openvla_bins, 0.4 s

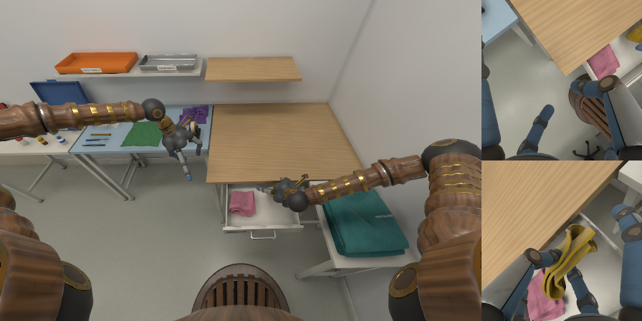R 209 146 933, 0 -1 100, -1 100 1, 4, tips 0 -12 180, 116 0 177, 1 12 180, -116 0 177. L -244 -26 866, 25 56 79, 95 -31 -9, 50, tips 0 35 179, 146 0 157, -1 -35 179, -146 0 157. Base. Head 0 52. Camera 1658, 0 -61 -79

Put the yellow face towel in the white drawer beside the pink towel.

127 128 136 128 128 128 0 128 128 128 128 128 128 128 128 128 128 128 128 128 128 128 128 128 128 66 128 128 128 128 128 128 128 128 128 128 128 128 128 128 128 128 128
